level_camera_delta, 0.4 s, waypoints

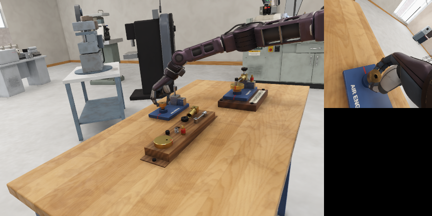R -31 320 922, 2 100 -4, -100 2 -6, 28, tips 13 17 105, 20 59 105, 5 58 105, -8 36 47, -18 35 43. Camera 379, -3 35 94, 100 10 0

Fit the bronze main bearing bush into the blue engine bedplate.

R500509500500500500485t501519495i499490497m500491497r500498502l501499501
